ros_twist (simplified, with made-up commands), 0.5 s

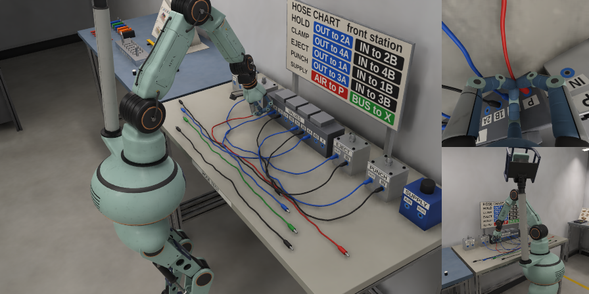R 508 84 40, 35 -2 -94, 85 42 31, 0, tips 0 -7 132, 10 4 133, -6 0 133. Base. Camera -400 -1325 1004, 37 74 -56, 87 -48 -7

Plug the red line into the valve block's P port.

twist: {linear: {x: 0.020, y: 0.000, z: 0.000}, angular: {x: 0.00, y: 0.00, z: 0.00}}
gripper: {position: 0.025}
thumb: {thumb_x: 0.000, thumb_y: 0.004, thumb_z: -0.006}
index: {index_x: -0.004, index_y: -0.004, index_z: -0.010}
middle: {middle_x: 0.005, middle_y: -0.004, middle_z: -0.010}
cmd_vel: {linear: {x: -0.001, y: 0.000}, angular: {z: 0.000}}
